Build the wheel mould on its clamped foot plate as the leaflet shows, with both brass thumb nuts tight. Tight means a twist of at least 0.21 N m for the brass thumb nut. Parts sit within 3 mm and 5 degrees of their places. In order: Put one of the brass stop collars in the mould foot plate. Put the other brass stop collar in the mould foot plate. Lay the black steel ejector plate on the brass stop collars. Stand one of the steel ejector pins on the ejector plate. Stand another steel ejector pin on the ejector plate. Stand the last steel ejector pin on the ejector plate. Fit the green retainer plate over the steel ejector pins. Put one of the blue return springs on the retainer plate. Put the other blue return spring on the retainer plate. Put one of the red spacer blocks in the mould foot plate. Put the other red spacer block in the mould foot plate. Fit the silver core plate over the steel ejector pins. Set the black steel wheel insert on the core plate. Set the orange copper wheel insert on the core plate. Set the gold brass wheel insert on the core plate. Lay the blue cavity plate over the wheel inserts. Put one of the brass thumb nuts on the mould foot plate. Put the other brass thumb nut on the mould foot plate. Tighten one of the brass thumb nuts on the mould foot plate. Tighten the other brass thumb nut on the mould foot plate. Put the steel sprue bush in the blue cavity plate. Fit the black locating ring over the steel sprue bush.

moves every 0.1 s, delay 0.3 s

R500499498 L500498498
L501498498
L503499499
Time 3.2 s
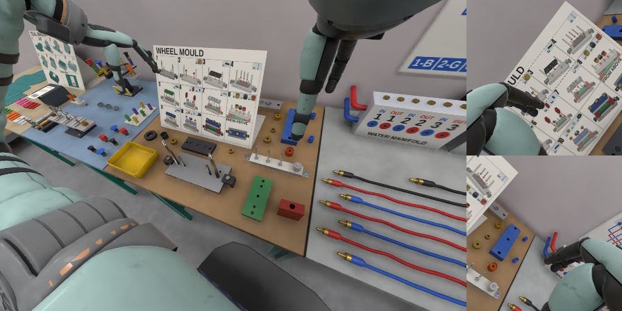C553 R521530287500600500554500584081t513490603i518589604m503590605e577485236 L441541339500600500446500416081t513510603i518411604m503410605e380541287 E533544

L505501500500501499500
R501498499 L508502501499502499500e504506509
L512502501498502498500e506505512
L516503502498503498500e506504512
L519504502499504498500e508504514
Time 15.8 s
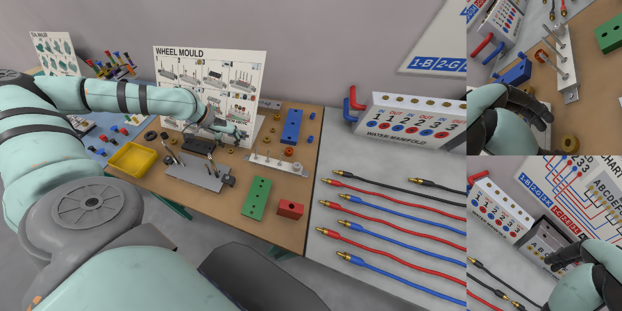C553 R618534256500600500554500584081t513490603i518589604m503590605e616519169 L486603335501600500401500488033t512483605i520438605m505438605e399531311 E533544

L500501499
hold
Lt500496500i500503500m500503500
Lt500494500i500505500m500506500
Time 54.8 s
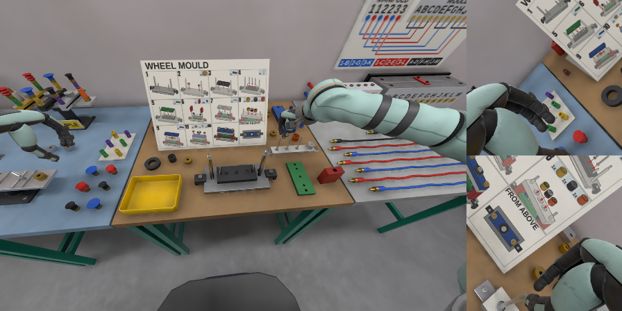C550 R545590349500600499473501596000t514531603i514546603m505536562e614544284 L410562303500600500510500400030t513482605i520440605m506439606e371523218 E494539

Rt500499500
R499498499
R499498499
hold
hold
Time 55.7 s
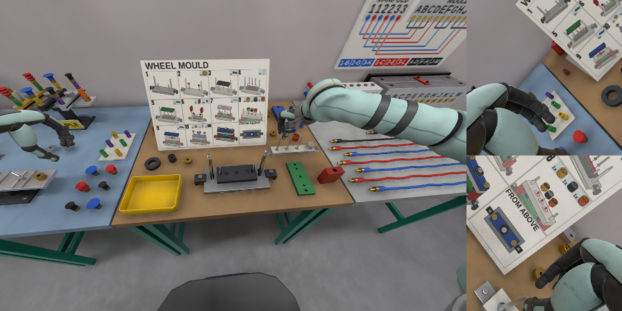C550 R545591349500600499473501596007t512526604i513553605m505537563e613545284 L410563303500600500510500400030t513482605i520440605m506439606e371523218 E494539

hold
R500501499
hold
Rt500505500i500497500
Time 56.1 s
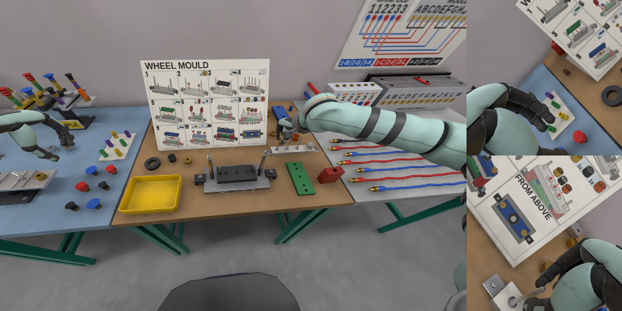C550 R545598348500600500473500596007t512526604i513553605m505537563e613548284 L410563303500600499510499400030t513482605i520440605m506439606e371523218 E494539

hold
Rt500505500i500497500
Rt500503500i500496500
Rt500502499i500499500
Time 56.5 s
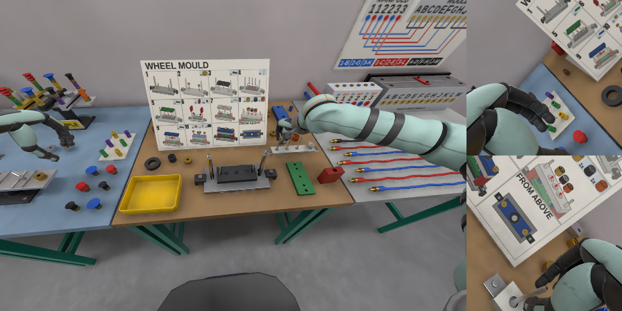C550 R545598349500600500473500596004t513527605i513552605m505537563e613548284 L410563303500600500510500400030t513482605i520440605m506439606e371523218 E494539

Rt500503499i500498499m500500498
Rt500501500i500501500m500500499
Rt500502500i500498500
Rm500500499
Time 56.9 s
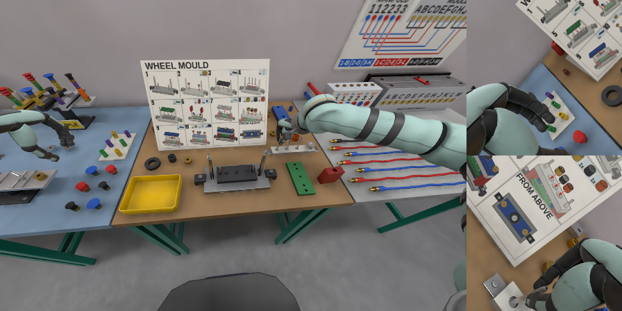C550 R545598349500600500473500596000t513531604i513549605m505537563e613548284 L410563303500600500510500400030t513482605i520440605m506439606e371523218 E494539

Rm500500498
R500491498t500502499i500497499
R499477498
R494467495t500503499m500500499
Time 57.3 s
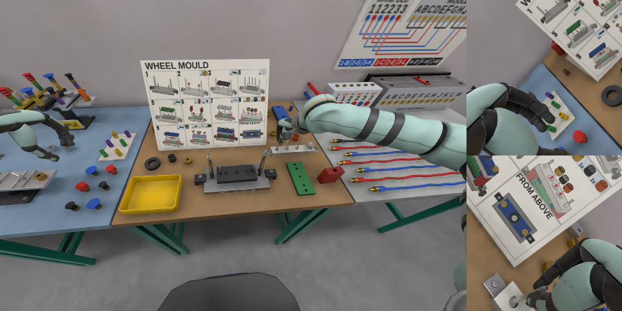C550 R545598349500600500473500596000t513532604i513548605m505537561e613548284 L410563303500600500510500400030t513482605i520440605m506439606e371523218 E494539

R487463490
R478465484
R469472478
R464480475
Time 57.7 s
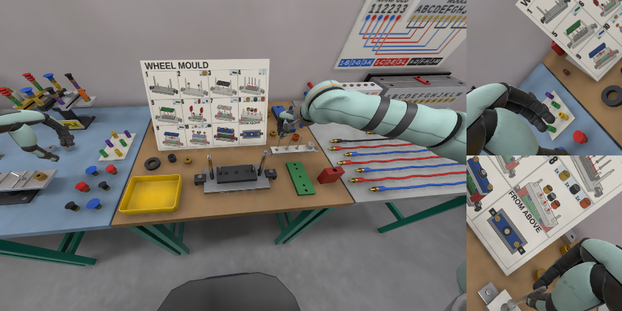C550 R543588347500600500474500596000t513532604i513548605m505537560e613544284 L410562303500600500510500400030t513482605i520440605m506439606e371523218 E494539

R462488473
R461494472
R460497472
R460500472
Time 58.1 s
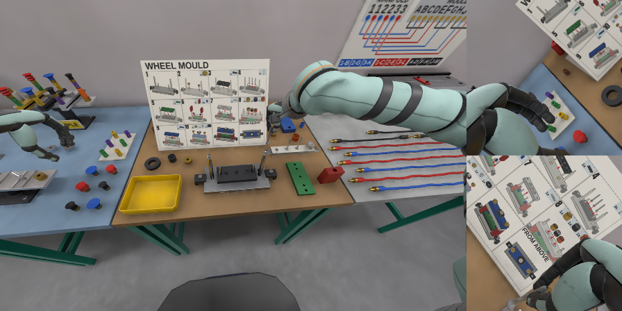C550 R529577338500600501474499596000t513532604i513548605m505537559e607538289 L410563303500600499510499400030t513482605i520440605m506439606e371523218 E494539

R460503471
R463507473
R468513477
R476517483
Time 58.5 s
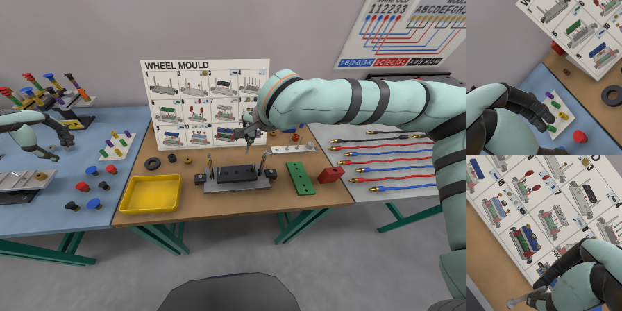C550 R511577326500600501474500596000t513532604i513548605m505537559e594535297 L410563303500600499510499400030t513482605i520440605m506439606e371523218 E494539

R487519489
R496515494
R500506498
R501500499
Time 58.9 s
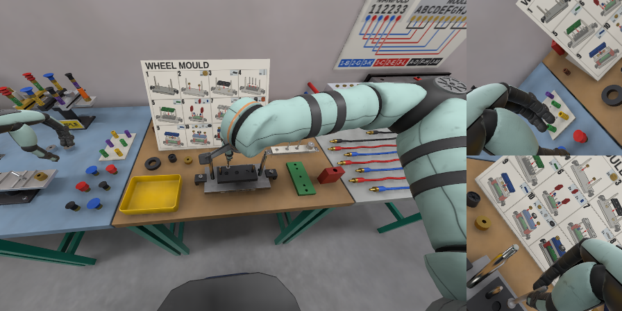C550 R498584317501600500474500596000t513532604i513548605m505537559e580535303 L410563303500600500510499400030t513482605i520440605m506439606e372523218 E494539

hold
hold
hold
hold
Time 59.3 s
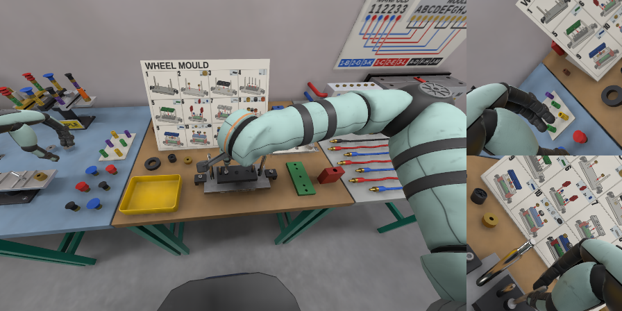C550 R497587316500600500474500596000t513532604i513548605m505537559e578537304 L410563303500600500510500400030t513482605i520440605m506439606e371523218 E494539

R502499500
hold
R502499499
hold
hold
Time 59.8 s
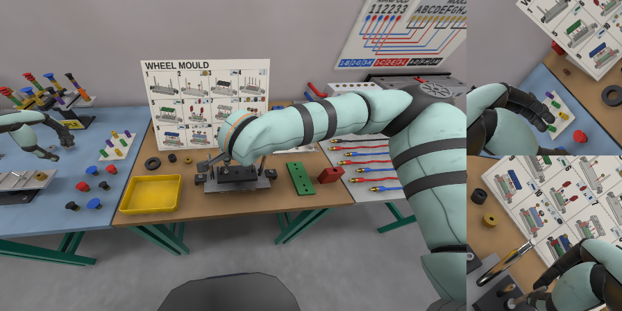C550 R497587316500600500473500596000t513532604i513548605m505537559e578537304 L410563303500600500510500400030t513482605i520440605m506439606e371523218 E494539

R501499498502500501500
R501500498505499502500
R501501498
R501501499
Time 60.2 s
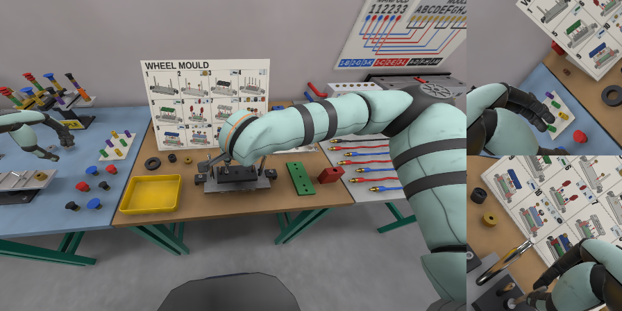C550 R498588316500600500473500596000t513532604i513548605m505537559e578537304 L410563303500600500510500400030t513482605i520440605m506439606e371523218 E494539

R501500499
hold
hold
R501500499
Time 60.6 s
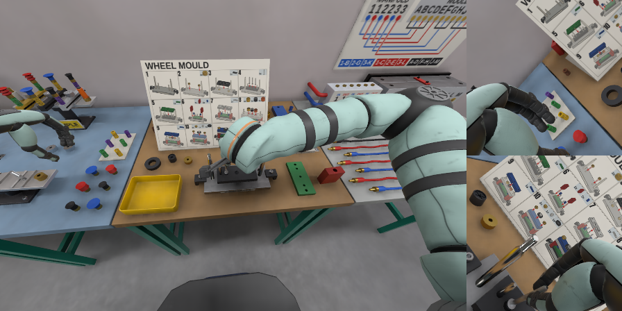C550 R498588316498600505473495596000t513532604i513548605m505537559e579539304 L410563303500600500510500400030t513482605i520440605m506439606e371523218 E494539

R501501499
R501502499
R501502499
hold
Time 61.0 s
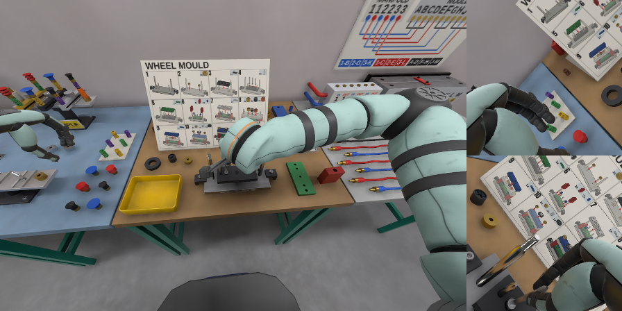C550 R498589316499600505473495596000t513532604i513548605m505537559e579539304 L410563303500600500510500400030t513482605i520440605m506439606e371523218 E494539

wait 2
R501498500
R502499500
R502500500
R501500499t501502500
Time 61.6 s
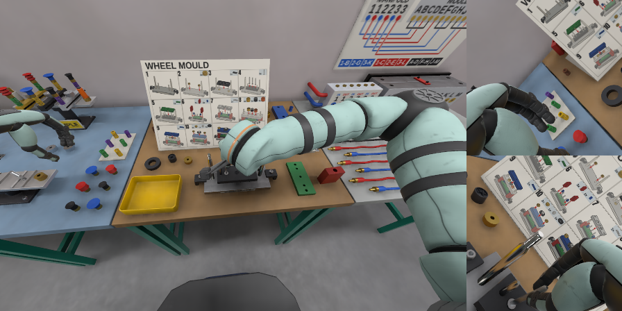C550 R498590316499600505473495596000t513532604i513548605m505537559e579540304 L410563303500600500510500400030t513482605i520440605m506439606e371523218 E494539

R501500499
hold
hold
Ri500499500
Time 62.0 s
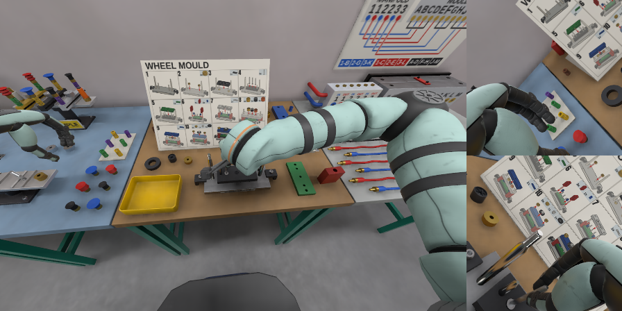C550 R498590316498600505473495596000t513532604i513548605m505537559e579540304 L410563303500600500510500400030t513482605i520440605m506439606e371523218 E494539

Rt500501500
Rt500499500i500501500
Rt500498500
Rt500497500i500502500
Rt500497500i499503500
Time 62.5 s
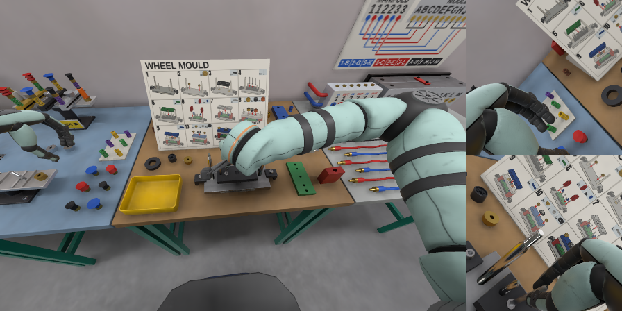C550 R498590316498600505473495596000t513532605i513548605m505537559e579540304 L410563303500600500510500400030t513482605i520440605m506439606e371523218 E494539

Rt500496500i499504500
Ri500502500m500500502
Ri500502500
hold
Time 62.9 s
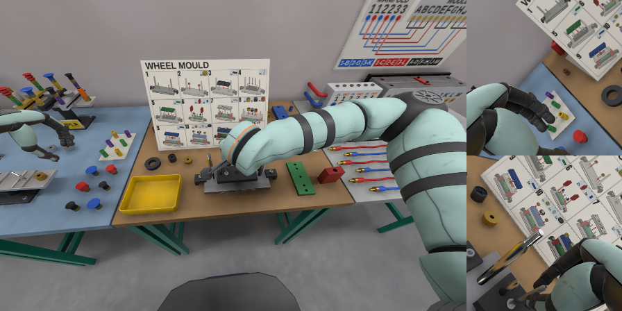C550 R498591316499600505473495596001t513529605i513550605m505537559e579540304 L410563303500600500510499400030t513482605i520440605m506439606e371523218 E494539

R501496499m500500502
R501483499
R503470500t500499500
R511468505
